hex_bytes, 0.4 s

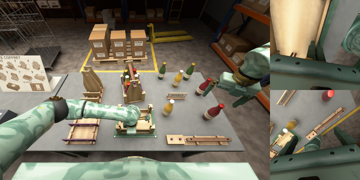R 377 382 253, 0 100 -1, 88 0 -48, 110. L -17 642 199, 0 100 0, 0 0 -100, 5. Base. Head 0 52. Camera 692, 0 78 62, 100 0 0

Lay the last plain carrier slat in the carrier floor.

800800800800800800000802808803800800800D20800800800800800
